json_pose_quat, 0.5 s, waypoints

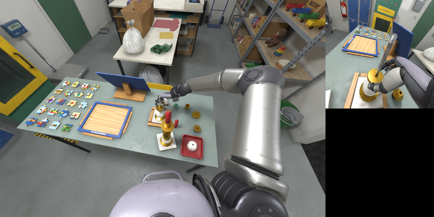R 493 -25 129, -38 33 -86, 67 74 -1, 25, tips 13 13 105, 13 64 105, 5 37 53, -8 36 47. Base. Head -5 57. Camera 122 -8 680, 55 -5 -84, -9 -100 0
{"arm": {"position": [0.493, -0.025, 0.129], "rotation": [0.247, -0.347, -0.901, -0.089], "gripper": 0.025, "thumb": [0.013, 0.013, 0.105], "index": [0.013, 0.064, 0.105], "middle": [0.005, 0.037, 0.053], "ring": [-0.008, 0.036, 0.047]}, "base": [0.000, 0.000, 0.000], "head": [-0.091, 0.987]}

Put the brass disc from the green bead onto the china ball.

{"arm": {"position": [0.493, -0.025, 0.097], "rotation": [0.242, -0.351, -0.899, -0.095], "gripper": 0.010, "thumb": [0.013, 0.021, 0.104], "index": [0.013, 0.056, 0.104], "ring": [-0.008, 0.035, 0.047]}, "head": [-0.089, 0.985]}
